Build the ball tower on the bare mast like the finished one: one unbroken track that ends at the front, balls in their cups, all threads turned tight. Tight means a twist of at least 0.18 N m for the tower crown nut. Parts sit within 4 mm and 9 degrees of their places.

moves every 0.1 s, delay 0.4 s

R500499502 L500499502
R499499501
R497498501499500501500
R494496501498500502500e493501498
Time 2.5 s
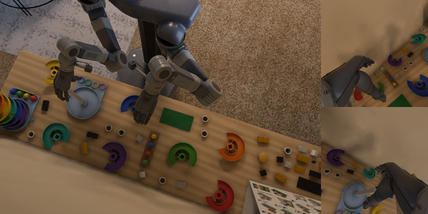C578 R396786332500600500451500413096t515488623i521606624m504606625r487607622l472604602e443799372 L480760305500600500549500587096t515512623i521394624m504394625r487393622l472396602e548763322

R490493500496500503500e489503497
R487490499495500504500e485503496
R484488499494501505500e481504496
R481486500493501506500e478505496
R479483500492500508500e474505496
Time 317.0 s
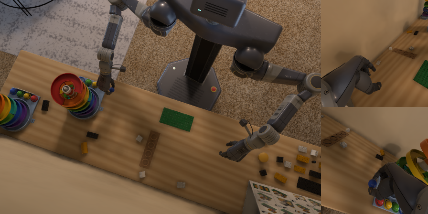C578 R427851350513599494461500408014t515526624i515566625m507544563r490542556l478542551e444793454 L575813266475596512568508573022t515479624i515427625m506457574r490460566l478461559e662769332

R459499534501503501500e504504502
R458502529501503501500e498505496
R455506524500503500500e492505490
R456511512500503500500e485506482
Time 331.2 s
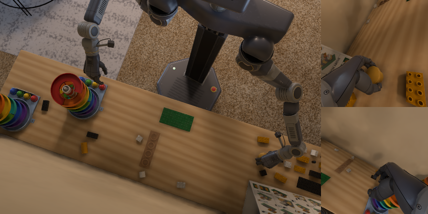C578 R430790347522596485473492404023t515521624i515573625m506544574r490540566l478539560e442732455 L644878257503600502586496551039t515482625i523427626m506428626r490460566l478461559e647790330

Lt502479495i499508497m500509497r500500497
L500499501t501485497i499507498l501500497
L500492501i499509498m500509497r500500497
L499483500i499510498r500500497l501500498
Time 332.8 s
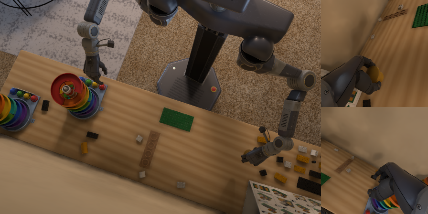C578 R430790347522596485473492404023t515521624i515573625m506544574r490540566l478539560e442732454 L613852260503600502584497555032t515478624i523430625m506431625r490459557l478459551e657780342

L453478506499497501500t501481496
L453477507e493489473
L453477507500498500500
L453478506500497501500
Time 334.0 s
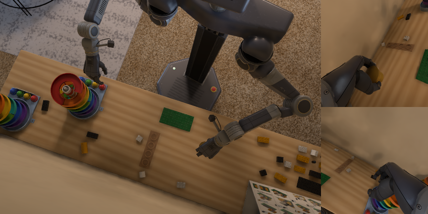C578 R430790347522596485473492404023t515521624i515573625m506544574r490540566l478539560e442732455 L549822268502600501578498563032t515477624i524430625m506431625r490457556l478458551e645771310

L454477506
L454477507500498501500
L454477507499498500500
L454478506499498500500e449483486
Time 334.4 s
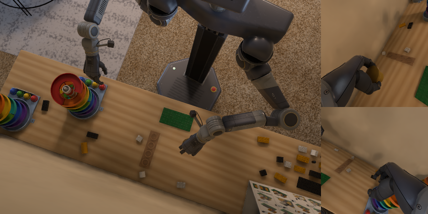C578 R430790347522596485473492404023t515521624i515573625m506544574r490540566l478539560e442732455 L530814271501600501576499565032t515477624i524430625m506431625r490457556l478458551e628767295

L453478506499498501500e451481490
L454477506500498501500
R502499501 L456478506500498501500
L459479505499498501500
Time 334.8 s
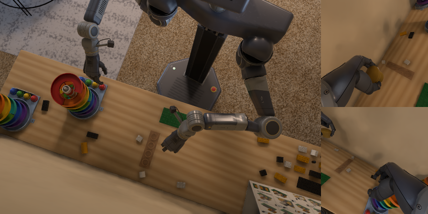C578 R429790347522596485473492404023t515521624i515573625m506544574r490540566l478539560e443732455 L509804273501600501574499568032t515477624i524430625m506431625r490457556l478458551e607762285

L467484504
L477488503500499501500e475488504
L490493501e488492502
Re498499498 L499497500e495499500
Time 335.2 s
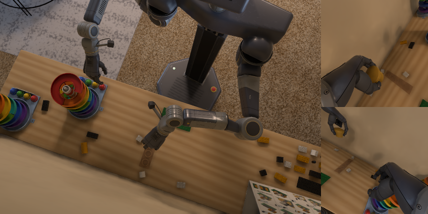C578 R429790347522596485473492404023t515521624i515573625m506544574r490540566l478539560e443732455 L486793276500600500571499570032t515477624i524430625m506431625r490457556l478458551e585755282

hold
hold
Lt502482496m499512496
hold
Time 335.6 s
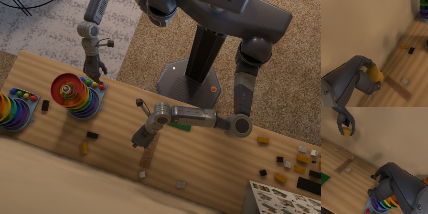C578 R429790347522596485473492404023t515521624i515573625m506544574r490540566l478539560e443732455 L477789277500600500570500571032t515477624i524430625m506431625r490457556l478458551e573750284

hold
L503500500
hold
hold
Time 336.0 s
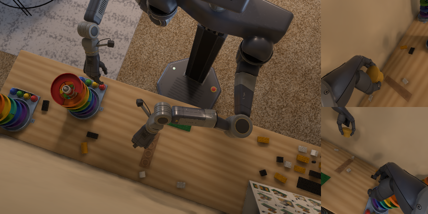C578 R430790347523596485473492404023t515521624i515573625m506544574r490540566l478539560e443732455 L477789277500600500570500571032t515477624i524430625m506431625r490457556l478458551e573751284

hold
hold
Re498508500
Re497518502
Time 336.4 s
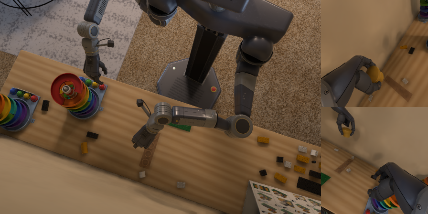C578 R430790347523596485473492404023t515521624i515573625m506544574r490540566l478539560e443732455 L477789276500600500570500571031t516477624i524430625m505432625r490457556l478458551e574751284

Re497520502
hold
hold
hold
hold
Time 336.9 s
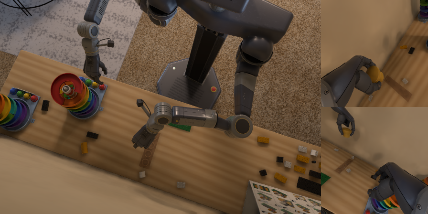C578 R429790347523596485473492404023t515521624i515573625m506544574r490540566l478539560e442735456 L477789276500600500570500571031t516477624i524430625m505432625r490457556l478458551e574751284

B500497500
B499491500
B498482500
B498474500
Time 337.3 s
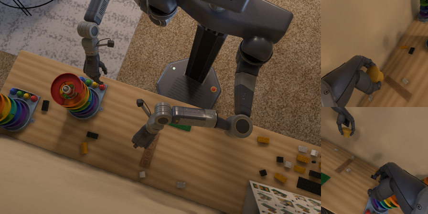C578 R429790347523596485473492404023t515521624i515573625m506544574r490540566l478539560e442738456 L477789276500600500570500571031t516477624i524430625m505432625r490457556l478458551e574751284

L498499504499500499500 B498467500
B497461500
Lt500482496m501510496 B496456500
L500499501 B496451500
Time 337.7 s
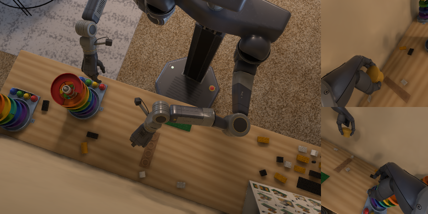C578 R427790349522596485473492404023t515521624i515573625m506544574r490540566l478539560e439738458 L475789278499600501570500571031t516477624i524430625m505432625r490457556l478458551e571751286

B496447499
B495443499
B495441500
B495440500
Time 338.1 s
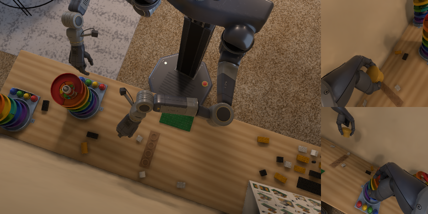C578 R410790360522596485473492404023t515521624i515573625m506544574r490540566l478539560e425738467 L458789290500600500570500571031t516477624i524430625m506432625r490457556l478458551e556751296

B495440500
B496441499
B496443499
B496446500
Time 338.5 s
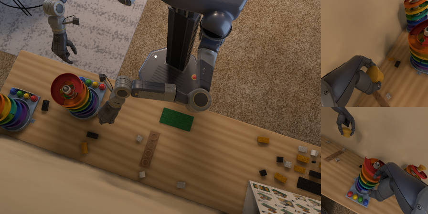C578 R388790375522596485473492404023t515521624i515573625m506544574r490540566l478539560e404738482 L436789304500600500570500571031t515477624i524430625m506431625r490457556l478458551e535751310

B496450500
B496455500
R503499500500500500500 B496460500
B497466500
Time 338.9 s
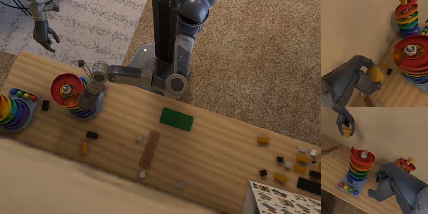C578 R366790390523596485472492404023t515521624i515573625m506544574r490540566l478539560e382738496 L414789319500600500571500571031t515477624i524430625m506431625r490457556l478458551e513751324

B498473500
B499481500
B499489500
hold
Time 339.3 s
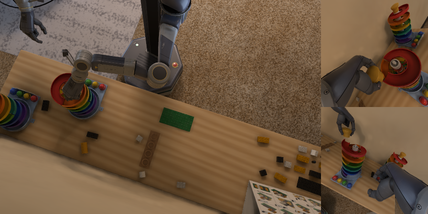C578 R350790401523596485472492404023t515521624i515573625m506544574r490540566l478539560e365738508 L398789330500600500571500571031t515477624i524430625m506431625r490457556l478458551e496751336

R503498500
hold
hold
hold
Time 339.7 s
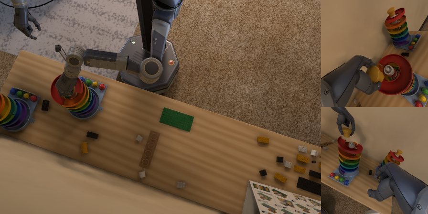C578 R344790405523596485472492404023t515521624i515573625m506544574r490540566l478539560e357738513 L391789334500600500571500571031t515477624i524430625m506431625r490457556l478458551e488751341

hold
hold
hold
hold
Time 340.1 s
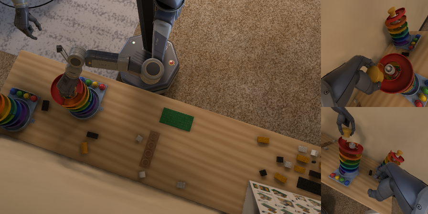C578 R345790404523596485472492404023t515521624i515573625m506544574r490540566l478539560e357738513 L392789334500600500571500571031t515477624i524430625m506431625r490457556l478458551e488751341

hold
hold
hold
hold
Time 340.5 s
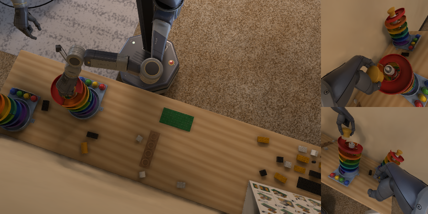C578 R344790404523596485472492404023t515521624i515573625m506544574r490540566l478539560e357738513 L392789334500600500571500571031t515477624i524430625m506431625r490457556l478458551e488751341

hold
hold
L491503503
L480507506
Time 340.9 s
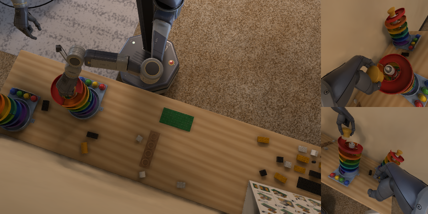C578 R344790404523596485472492404023t515521624i515573625m506544574r490540566l478539560e357738513 L392789334500600500571500571031t515477624i524430625m506431625r490457556l478458551e488751341

L479507507500499500500
L485504505
L492502503
L496502502
L499502501
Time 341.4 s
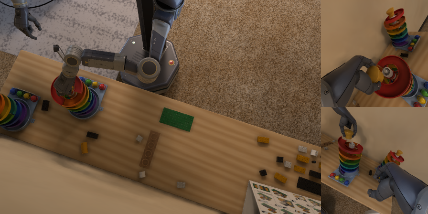C578 R345790404523596485472492404023t515521624i515573625m506544574r490540566l478539560e357738513 L387791335500600500571500571031t515477624i524430625m506431625r490457556l478458551e484752342

L500503501
L501504501
L501505501
L502505500
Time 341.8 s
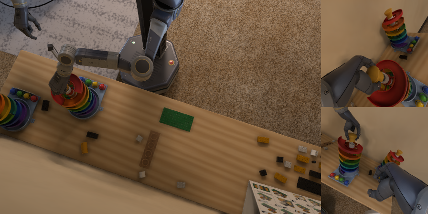C578 R344790404523596485472492404023t515521624i515573625m506544574r490540566l478539560e357738513 L382793336500600500570500572031t515477624i524430625m506431625r490457556l478458551e478752344

L502504500
hold
L502500501
hold
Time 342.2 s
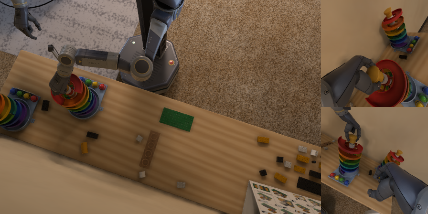C578 R344790404523596485472492404023t515521624i515573625m506544574r490540566l478539560e357738513 L381795337500600500570500572031t515477624i524430625m506431625r490457556l478458551e478753344

hold
L502500501500519500500e511502496
L502500501500538500500e520501493
L502500500501544500500t502482496i498513497m500511496
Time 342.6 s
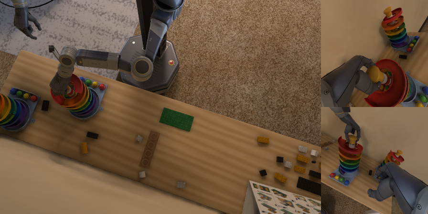C578 R344790404523596485472492404023t515521624i515573625m506544574r490540566l478539560e357738513 L381796336500600500570500572031t515477624i524430625m506431625r490457556l478458551e478754344

L502500500501543500500
L502499500501536500500
L502499501500520500500
Le498497500
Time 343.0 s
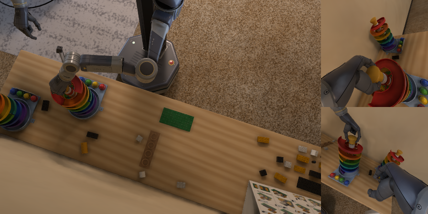C578 R344790404523596485472492404023t515521624i515573625m506544574r490540566l478539560e357738513 L381796337500600499591500542032t515477624i524430625m506431625r490457556l478458551e483754343

hold
L502499501501500499500
hold
hold
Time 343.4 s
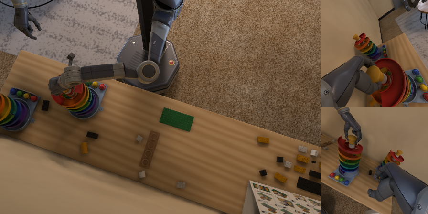C578 R344790404523596485472492404023t515521624i515573625m506544574r490540566l478539560e357738513 L381796336499600499600501502032t516478624i524430625m506431625r490457556l478458551e484759343

Lt500489498i499508498m500507498
L503499501500499499500t500498500i500501500m500501500
L502499502500497499500t500501500i500499500m500499500
L502500502500492499500t500503500i500498500m500498500
L502500502500479499500t501503500i500497500m500497500e500499500
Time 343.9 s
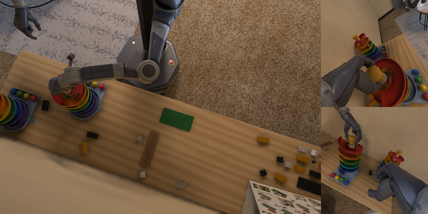C578 R344790404523596485472492404023t515521624i515573625m506544574r490540566l478539560e357738513 L381796336499600500600501501032t516478624i524430625m506431625r490457556l478458551e484758343

L502499502500465500500t501504500i500494500m500494500r500501501l500501501
L501498501500458500500m500493500r500501502
L501498501500455500500t499502501m500496500r500502506l501502505
L501499501500452500500r500501504l501501504
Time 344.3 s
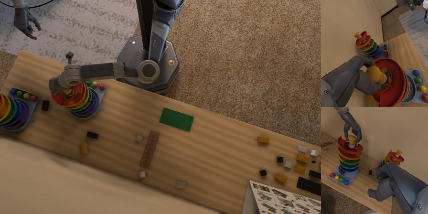C578 R344790404523596485472492404023t515521624i515573625m506544574r490540566l478539560e357738513 L381796337500600500599500511037t515480624i524428625m506428625r490457556l478458551e484757343

L500499500499451500500r500502507e464489515
L500499500499450500500l501501503
L501499501500450500500r500501504e456493526
L502499501500451500500l500501503
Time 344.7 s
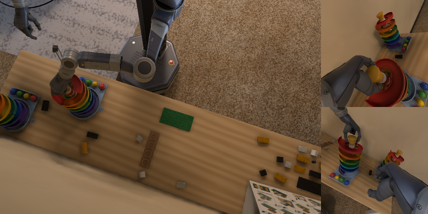C578 R344790405523596485472492404023t515521624i515573625m506544574r490540566l478539560e357738513 L382796337500600501572499569046t516484624i524422626m506422625r490458559l478460554e481754344

L502499501500453500500
L502499502500461500500
L502500502500480500500r500500501l500499501
L503500501500495500500
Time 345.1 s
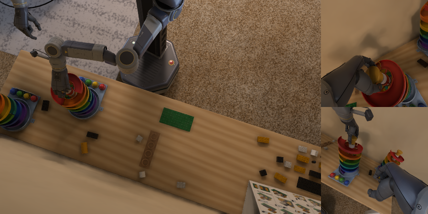C578 R344790404523596485472492404023t515521624i515573625m506544574r490540566l478539560e357738513 L381796337500600500505500600046t515484625i524422626m506422625r490460565l479461557e464750352

hold
hold
Lt500494500i499505500m500505500
L501499501500501500500
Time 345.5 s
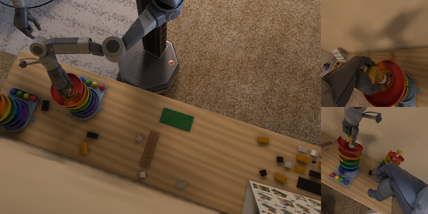C578 R344790405523596485472492404023t515521624i515573625m506544574r490540566l478539560e357738513 L381796337500600500461500592046t515484625i524422626m506422625r490460566l479461559e450750364

Li500505500m500505500
L502499500500502500500t500501500i500505500m500505500
L502499500500503500500i500501500m500505500
L502499500500507500500m500505500e506497494
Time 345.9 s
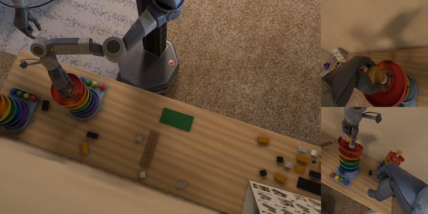C578 R344790404523596485472492404023t515521624i515573625m506544574r490540566l478539560e357738513 L382796337500600500461500592042t515481625i524425626m506425625r490460566l479461559e450750364

L502500500500523500500t500498500i500501500m500501500
L501500500500539500500t500490498i500505499m500503499r500500499l500500499
L502500501501547500500t501484497i499508499m500505498r500500497l500500497e541502468
L502499501501550500500t501483496i499508498m500507497l501500497
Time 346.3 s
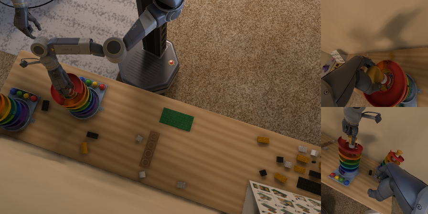C578 R344790404523596485472492404023t515521624i515573625m506544574r490540566l478539560e357738513 L381796337500600500465500594037t515482625i524428626m506430626r490460566l479461559e450750363

L502500501501552500500i499509498m500508497r500500497
L501500501501552501500t500484497i499510498m500509497r500500497l501499498e541509481
L501499501501549501500t501483496i499511497m500510496l500500498
L501499501501545500500t501482496m500511496r500500497l500500498e523508493
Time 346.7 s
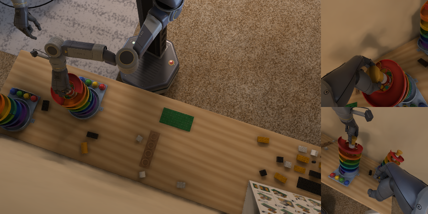C578 R344790404523596485472492404023t515521624i515573625m506544574r490540566l478539560e357738513 L382796337501600500515500599033t515478624i524429625m506430625r490460565l478461558e464750352

L501499501501543500500i499512497r500500497l500500498
L501499502501542500500l500499498e504511500
L502499502501542500500r499499497l500499498
L502499502500543500500
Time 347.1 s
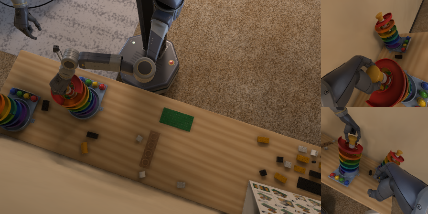C578 R344790404523596485472492404023t515521624i515573625m506544574r490540566l478539560e357738513 L382796337500600500585500553031t515476624i524430625m506431625r491460561l479460555e481754343

L502499502500544500500
L502499503500534500500r500499499l500499499
L502498503500516500500
hold
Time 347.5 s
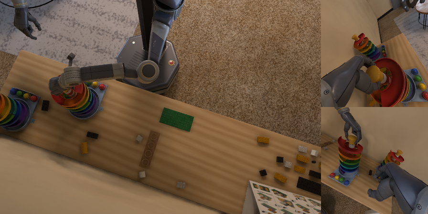C578 R344790404523596485472492404023t515521624i515573625m506544574r490540566l478539560e357738513 L381796337500600500600500492031t515476624i524430625m506431625r490460558l479459553e484758343

Lt503482496i498511498r500499499
hold
Lt502491498i499506499m500506498
L502499502t501500500i501500500m500501500r500501500
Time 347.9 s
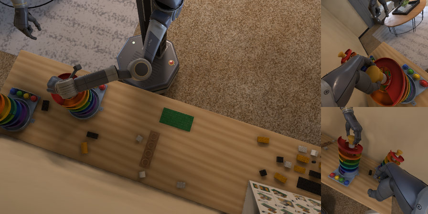C578 R344790404523596485472492404023t515521624i515573625m506544574r490540566l478539560e357738513 L381797337499600501589501455031t514477624i524430625m506431625r490459557l478458551e476759346

L502499502499498499500t500501500i500499500m500498500e500494499
L503499502499496499500t500502500i500497500m500497500e503495498
L503499501499486500500t500502500i500496500m500496500
L502499500499470500500t501504500i500495500m500494500r500501502l500501501
L502500500500460500500t501505500i500496500r500501503l500500503
L502500500500458500500t501503501i499497500r500499505l500501503
